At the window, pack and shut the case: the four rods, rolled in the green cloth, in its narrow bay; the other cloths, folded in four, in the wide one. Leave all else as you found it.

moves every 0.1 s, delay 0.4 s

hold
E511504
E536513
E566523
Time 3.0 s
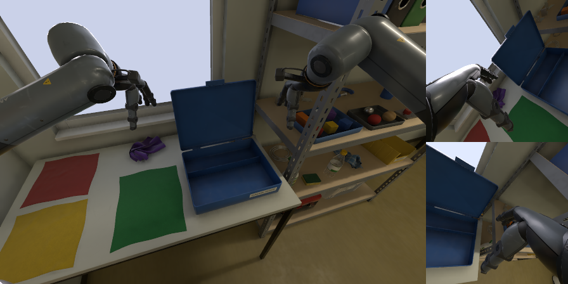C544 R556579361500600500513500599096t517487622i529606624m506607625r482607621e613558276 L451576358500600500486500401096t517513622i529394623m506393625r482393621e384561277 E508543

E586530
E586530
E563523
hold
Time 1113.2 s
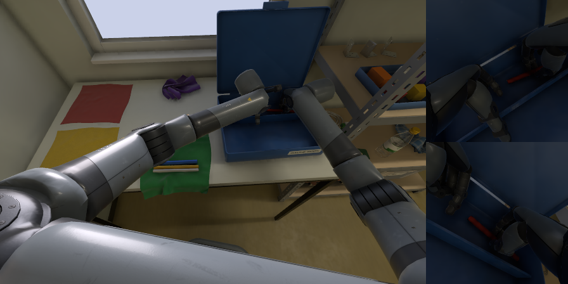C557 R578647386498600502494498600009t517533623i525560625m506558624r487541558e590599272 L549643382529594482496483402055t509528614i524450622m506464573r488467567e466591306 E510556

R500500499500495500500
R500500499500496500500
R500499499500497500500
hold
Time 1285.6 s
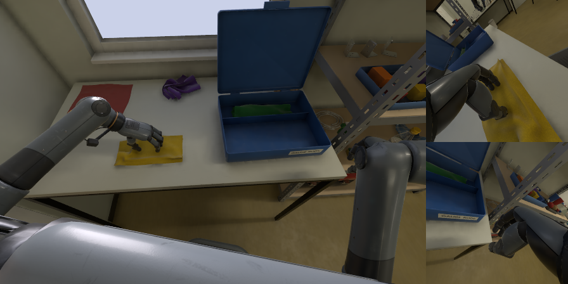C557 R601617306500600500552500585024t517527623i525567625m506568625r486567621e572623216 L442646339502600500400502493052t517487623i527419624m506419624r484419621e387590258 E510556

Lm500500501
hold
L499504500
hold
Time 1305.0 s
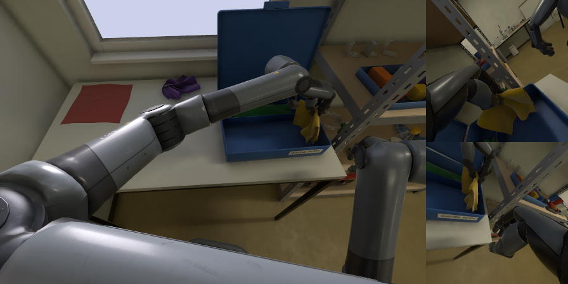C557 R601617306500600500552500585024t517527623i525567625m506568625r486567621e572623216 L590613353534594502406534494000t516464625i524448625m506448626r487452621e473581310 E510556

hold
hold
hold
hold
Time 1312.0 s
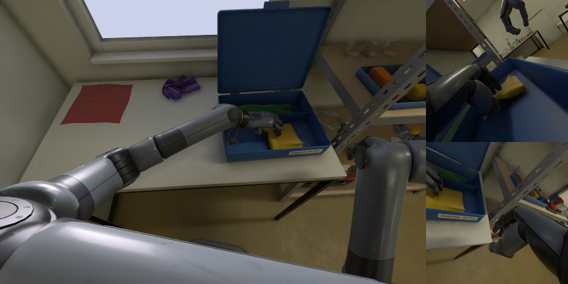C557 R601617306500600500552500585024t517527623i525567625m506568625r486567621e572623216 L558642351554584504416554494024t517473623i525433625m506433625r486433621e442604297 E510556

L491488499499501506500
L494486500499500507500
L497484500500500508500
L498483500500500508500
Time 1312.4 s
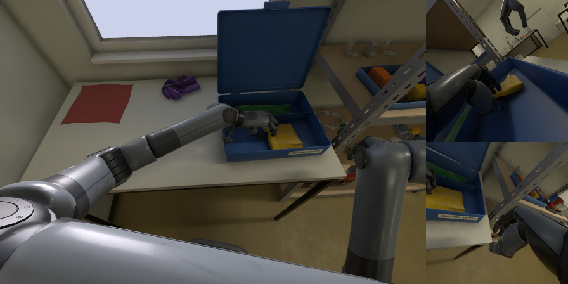C557 R601617306500600500552500585024t517527623i525567625m506568625r486567621e572623216 L553641351552586504415552494024t517473623i525433625m506433625r486433621e438603297 E510556

L500483500499500508500
L500483500499500509500
L501483500500500509500
L502483501500500509500
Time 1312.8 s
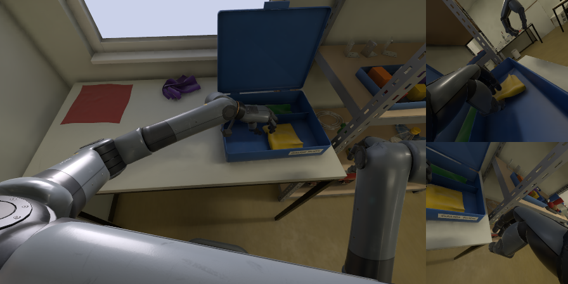C557 R601617306500600500552500585024t517527623i525567625m506568625r486567621e572623216 L551635351542591503409542495024t517473623i525433625m506433625r486433621e435599300 E510556

L503483500499500508500
L503483500499500508500
L503485500499500508500
L503487500500500507500
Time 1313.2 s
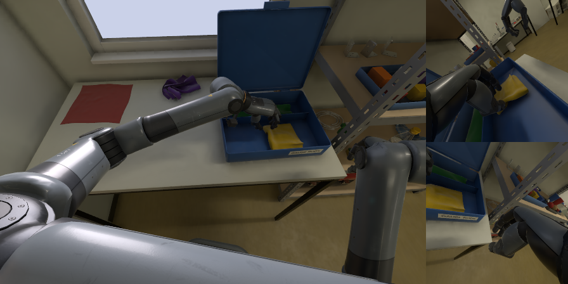C557 R601617306500600500552500585024t517527623i525567625m506568625r486567621e572623216 L550629351531595503405531494024t517473623i525433625m506433625r486433621e436594305 E510556

L503490500500500505500
L502493500500500503500
hold
L500499500
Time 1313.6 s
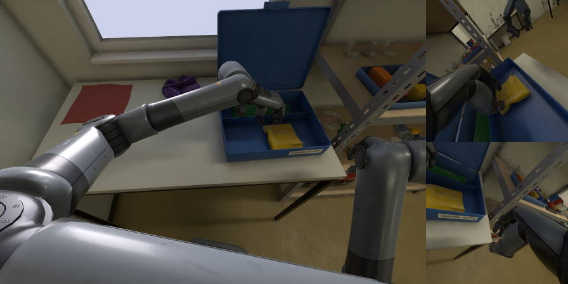C557 R601617306500600500552500585024t517527623i525567625m506568625r486567621e572623216 L551622351519598501402520494024t517473623i525433625m506433625r486433621e439589310 E510556

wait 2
R496499503t500494500i501505500m500505500r499506500 L495499501500498501500t500506500i501494500m500494500r499494500
R491499506t500491500i501508500m500508500r499509500 L489497501499495501500t500509500i501492500m500491500r499491500
R485499509 L481496502499492501500
R480498512 L476496504500489502500m500496500
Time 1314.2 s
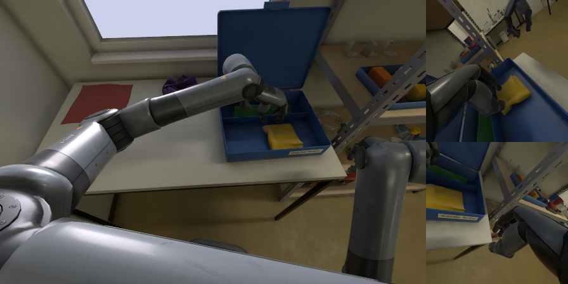C557 R601617306500600500552500585024t517527623i525567625m506568625r486567621e572623216 L552619351514599501401514494024t517473623i525433625m506433625r486433621e442586311 E510556

R476498516 L471495505500487502500
R474498518 L469495505499485502500
R472498518e504500516 L468495506499484503500
R471499518e507499516 L468496506499484503500
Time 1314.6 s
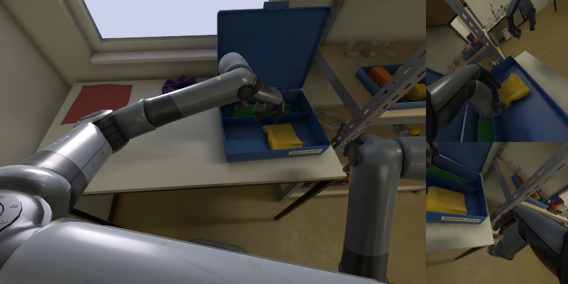C557 R598617309500600500552500585038t517519623i526574625m506574625r485575621e571623218 L547618351513599502402513487038t517480623i526426625m506425625r485425621e437586311 E510556

R472500517e507498516 L469498506499485502500
R472500517e501499517 L470498506499485502500
R472500516e495499518 L471500507498484503500
R471500517500499501500e494499519 L471500508498484502500
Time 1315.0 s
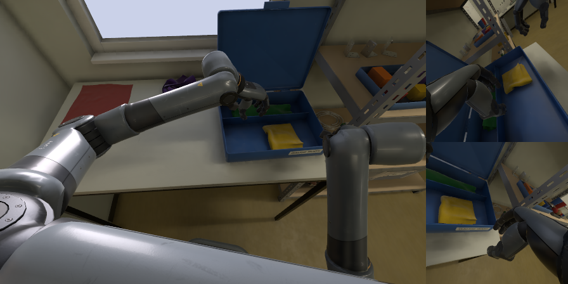C557 R587616316500600500552500585041t517518623i526575625m506575625r485576621e572623225 L534616354509600503407510465041t517482623i526425625m506424625r485424621e427587307 E510556

R470500517e503496520 L472501508499484502500
R471501516e505496520 L472502507499484502500
R472502515e498496520 L473502508499484502500
R471501515499499501500e498496520 L474503509498485502500
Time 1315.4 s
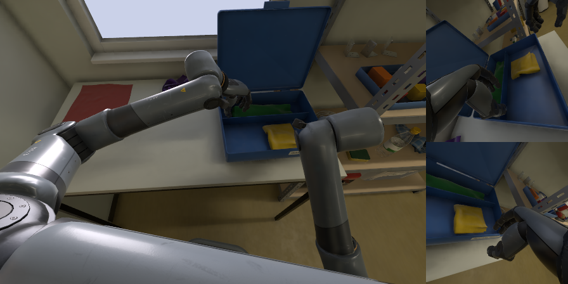C557 R575616323501600500552500585041t517518623i526575625m506575625r485576621e572623233 L521615357505600503417506444041t517482623i526425625m506424625r485424621e419588303 E510556

R473501514e503494520 L477504508498487502500
R477501512e501495516 L480503507499488502500
R483501509e497497511 L485503505499491502500
R489501505 L491502503499494501500
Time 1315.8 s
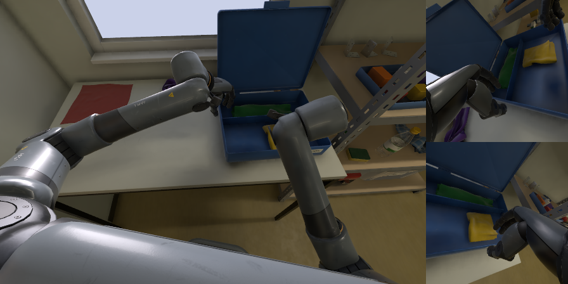C557 R562617330500600499551501586041t517518623i526575625m506575625r485576621e572621241 L508615360502600502433503426041t517482623i526425625m506424625r485424621e413588299 E510556

R494501502 L495501502
R498500501 L499500501500499500500
hold
hold
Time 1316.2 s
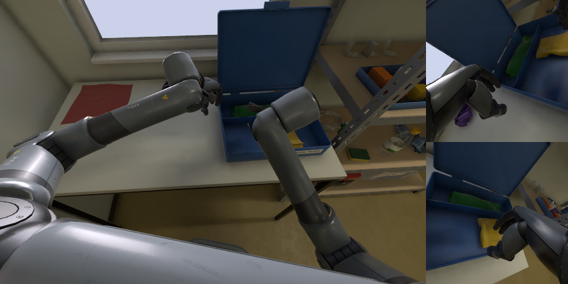C557 R552617335500600498551502586041t517518623i526575625m506575625r485576621e572619248 L500617363500600500447500415041t517482623i526425625m506424625r485424621e410588297 E510556

hold
B500500505
B501500513
B502500524
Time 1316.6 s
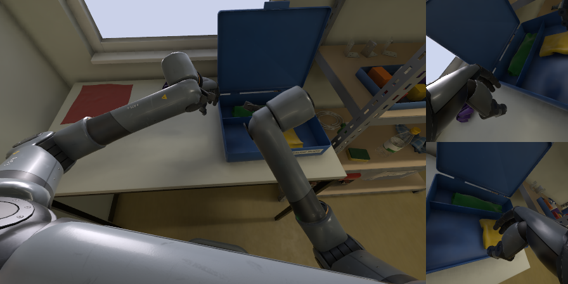C557 R551618336499600498551502586041t517518623i526575625m506575625r485576621e572619249 L499617364500600499449499414041t517482623i526425625m506424625r485424621e410589297 E510556

L498500500 B503500533
R498500501 B503500542
B504500550
R499500500500499500500 B505500557
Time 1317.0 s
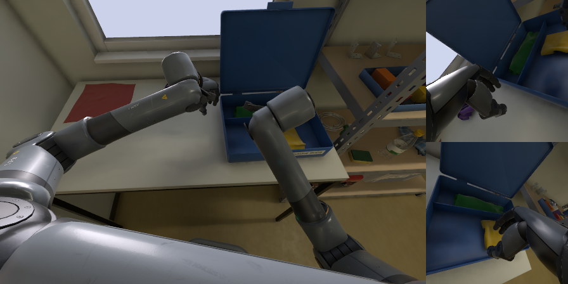C557 R550618336499600499551502586041t517518623i526575625m506575625r485576621e572619249 L499617364500600500449499414041t517482623i526425625m506424625r485424621e411589298 E510556

L499500500500499500500 B505500563
R500500500 B505500569
B506500574
B507500578
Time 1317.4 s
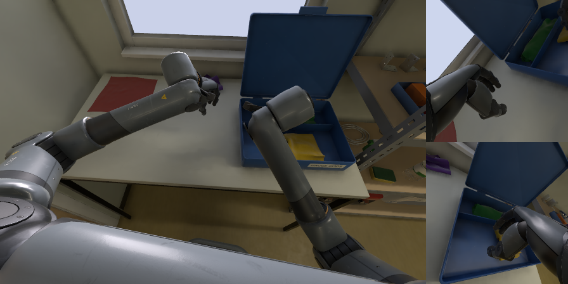C557 R550618336499600499551502586041t517518623i526575625m506575625r485576621e572619248 L498617364500600499449499414041t517482623i526425625m506424625r485424621e412589298 E510556

R499499500 B507500580
R499500500 B507501582
L499500499 B507501583
B506501583
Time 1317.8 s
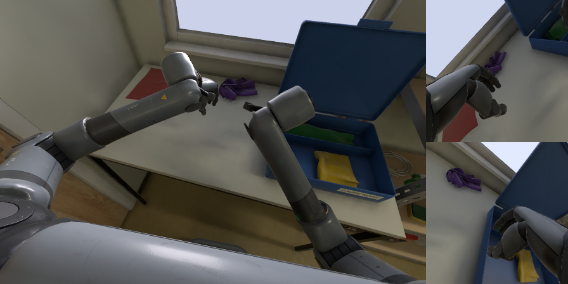C557 R550618336499600498550502587041t517518623i526575625m506575625r485576621e572619247 L498617364500600499450499413041t517482623i526425625m506424625r485424621e412589299 E510556

B506501581
B506501577
B506501573
L501500500 B506500568
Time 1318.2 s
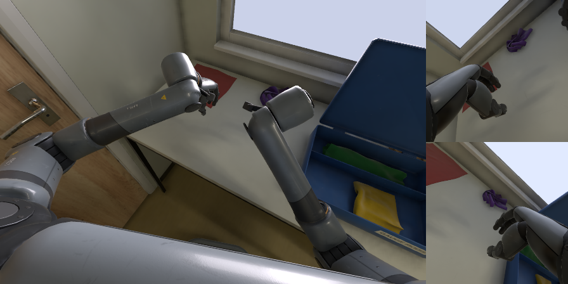C557 R550618336499600498550502587041t517518623i526575625m506575625r485576621e572619246 L498617364500600499450499413041t517482623i526425625m506424625r485424621e412589299 E510556

B506500562
B505500556
B504500549
R501499499 L501499500 B503500540
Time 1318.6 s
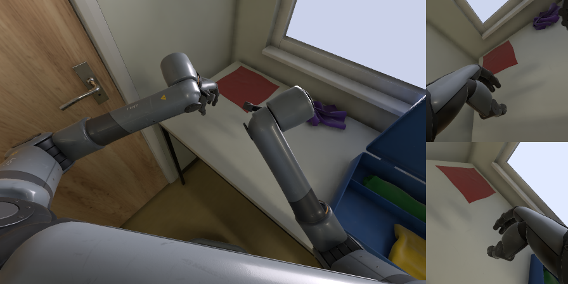C557 R550618336499600498550502587041t517518623i526575625m506575625r485576621e572619247 L498617364500600499450499413041t517482623i526425625m506424625r485424621e412589298 E510556

B502500530
R502500499 B502500521
L502500499 B501500512
B502500502
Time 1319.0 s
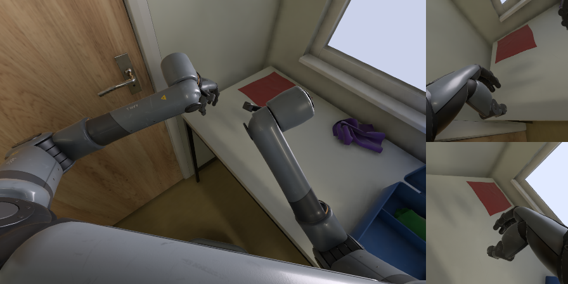C557 R550618336499600498550502587041t517518623i526575625m506575625r485576621e572619248 L498617364500600499450499413041t517482623i526425625m506424625r485424621e411589298 E510556

R501500500 L501500500500501500500 B506500488
B513500472
R502501501 L502501502 B521499456
R503502502499501501500 B528499443
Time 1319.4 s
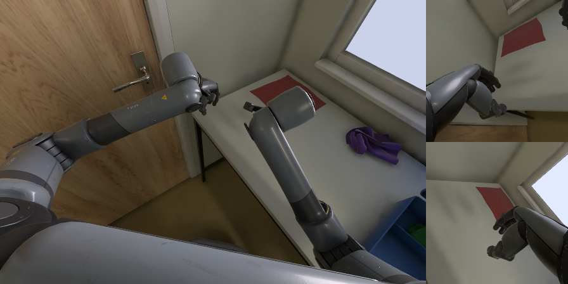C557 R550618336499600498550502587041t517518623i526575625m506575625r485576621e572619249 L498617364500600499450499413041t517482623i526425625m506424625r485424621e410589297 E510556

L503501502 B533498434
R501501501500500500500 B536498430
R501500499 B536498429
B535498432
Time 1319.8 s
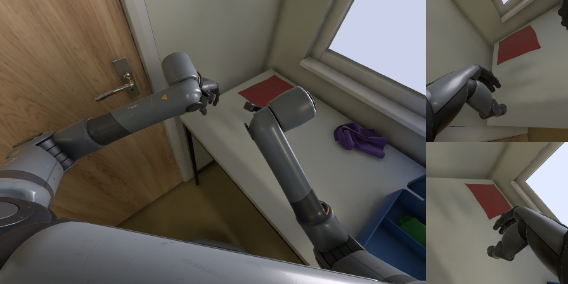C557 R551617336500600499550501587041t517518623i526575625m506575625r485576621e571619250 L499617364500600500449500414041t517482623i526425625m506424625r485424621e409589294 E510556

R500499499 B532498436
B527498447
B521499460
B513499477
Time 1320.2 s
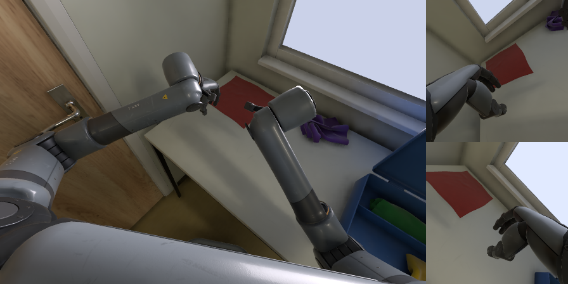C557 R551618336499600498550502586041t517518623i526575625m506575625r485576621e571619249 L499617364500600499449499414041t517482623i526425625m506424625r485424621e408589292 E510556

R498498498
R497498498 L497498497
hold
hold
